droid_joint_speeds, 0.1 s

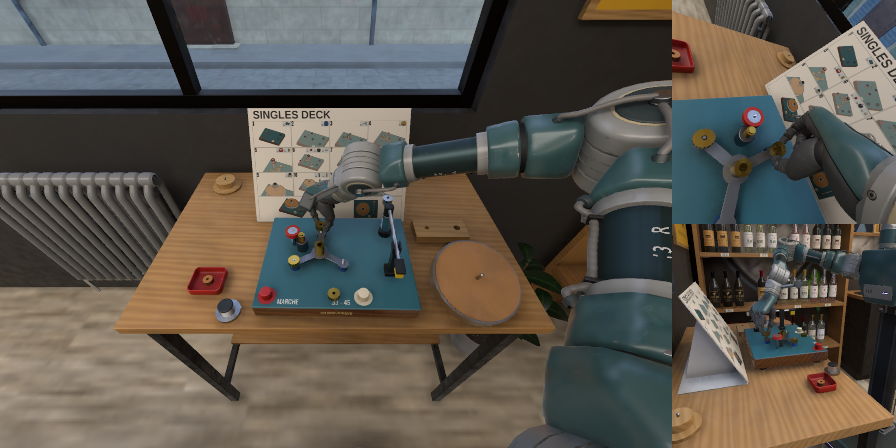R joints 112 46 -123 109 -110 41 -131, 568 -106 897, 0 0 -100, 91 42 0, 10, tips 15 30 124, 15 66 126, 7 44 67, -10 41 60, -22 41 54. Torso joints 621. Base. Camera 132 -25 1345, 68 -18 -71, -26 -97 0

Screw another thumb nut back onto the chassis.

[-0.01, 0.00, 0.00, 0.01, -0.02, 0.00, 0.02, 1.00, 0.000, 0.000, 0.000, 0.000, 0.000, 0.000, 0.000, 0.000, 0.000, 0.000, 0.000, 0.000, 0.000, 0.000, 0.000, 0.000, 0.000, 0.000, 0.00]
